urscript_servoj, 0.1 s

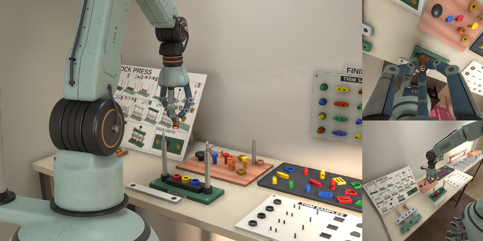R joints 3 13 110 0 50 109, 429 -21 210, 0 0 -100, -37 -93 0, 17, tips 0 -17 146, 15 9 146, -14 8 147. Torso joints 288. Base. Camera -826 -506 610, 89 33 -30, 34 -94 -3
servoj([0.0466, 0.2193, 1.9272, 0.0021, 0.8678, 1.9024])
rq_move(224)
set_thumb([0.000, -0.017, 0.146])
set_index([0.015, 0.009, 0.146])
set_middle([-0.014, 0.008, 0.147])
set_torso([0.288])
set_base([0.000, 0.000, 0.0000])

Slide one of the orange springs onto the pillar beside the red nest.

servoj([0.0145, 0.1220, 2.0188, -0.0046, 0.8926, 1.9174])
rq_move(251)
set_thumb([0.000, -0.009, 0.142])
set_index([0.004, 0.002, 0.141])
set_middle([-0.002, 0.002, 0.141])
